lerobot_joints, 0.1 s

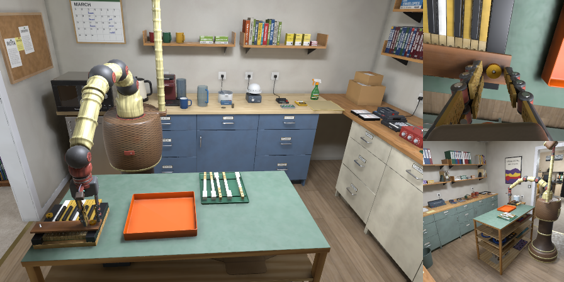R joints 3 57 19 49 0 55 166, 813 -42 101, -1 1 -100, -18 98 1, 34. Torso joints 399. Base. Camera 1715 334 853, -90 10 -42, 10 99 2
{"j1.pos": 3.3, "j2.pos": 56.9, "j3.pos": 18.9, "j4.pos": 49.1, "j5.pos": 0.5, "j6.pos": 55.1, "j7.pos": 166.1, "grip.pos": 26, "t1.pos": 399.0, "forward.pos": 0.0, "left.pos": 0.0, "turn_left.pos": 0.0}

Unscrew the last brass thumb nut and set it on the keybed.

{"j1.pos": 3.3, "j2.pos": 57.6, "j3.pos": 18.9, "j4.pos": 48.8, "j5.pos": 0.4, "j6.pos": 54.8, "j7.pos": 166.8, "grip.pos": 26, "t1.pos": 399.1, "forward.pos": 0.0, "left.pos": 0.0, "turn_left.pos": 0.0}
